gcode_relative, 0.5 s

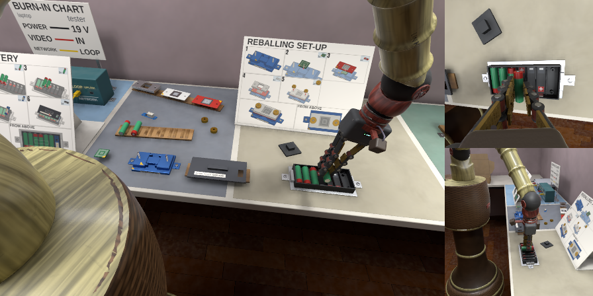R 566 -390 61, -7 23 -97, 28 -93 -24, 17. Base. Camera 20 -302 569, 67 28 -69, 41 -91 2

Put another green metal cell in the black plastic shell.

G91 G1 X0.2 Y2.1 Z-0.4 A0.0 B0.0 C0.0 S0.3
